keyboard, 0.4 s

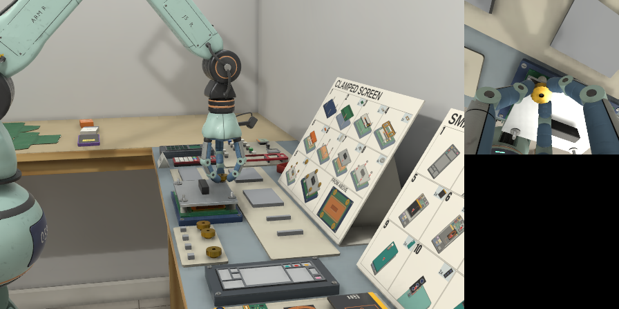R -27 354 1259, -1 100 0, 13 0 -99, 20, tips 0 -18 147, 18 5 146, -11 12 146. Base. Camera 410, 0 24 97, 100 1 0

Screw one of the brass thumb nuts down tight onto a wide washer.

> e50 x15 index -2 3 0 middle -3 -3 0
